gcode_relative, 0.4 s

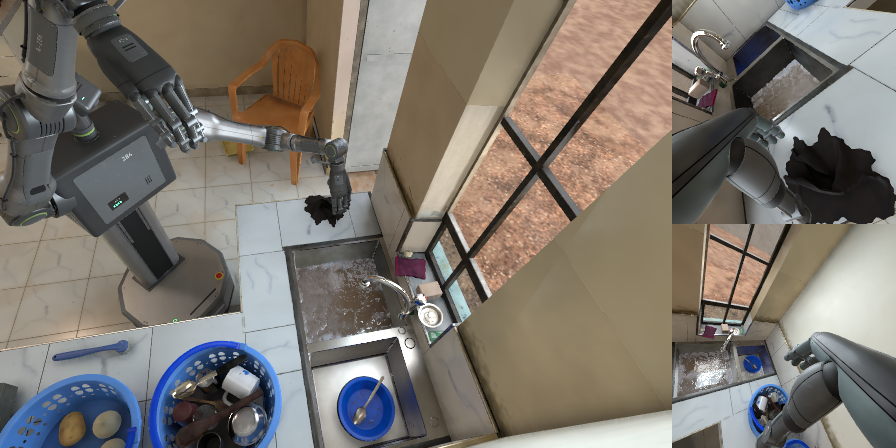R 592 -19 1659, 0 0 -100, 100 0 0, 114, tips 18 -13 147, 25 124 148, 5 125 149, -15 125 145, -33 123 122. L 644 560 905, -11 18 -98, -70 68 20, 110, tips 18 8 148, 25 -120 149, 5 -119 149, -15 -121 145, -33 -117 125. Camera 1111 -315 2103, -26 52 -81, 83 55 8

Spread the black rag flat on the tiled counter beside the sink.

T1 G91 G1 X0.0 Y-0.1 Z0.0
T2 G91 G1 X-39.2 Y-12.8 Z-17.2 A2.0 B3.0 C-9.4 S110.1
